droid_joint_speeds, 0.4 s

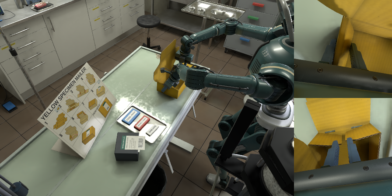R joints 86 12 -98 67 -91 80 -37, 544 -41 74, 2 0 -100, -100 -4 -2, 20. L joints 96 29 -124 91 66 -51 78, 567 160 33, 43 3 -90, 3 -100 -1, 32. Torso joints 414. Base. Camera 158 1010 909, 38 -59 -72, -84 -54 0

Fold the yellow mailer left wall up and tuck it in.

[0.00, 0.00, 0.00, 0.01, 0.00, 0.00, 0.01, 0.82, 0.00, 0.05, -0.01, 0.03, -0.04, 0.01, 0.00, 0.80, 0.001, 0.000, 0.000, 0.000]
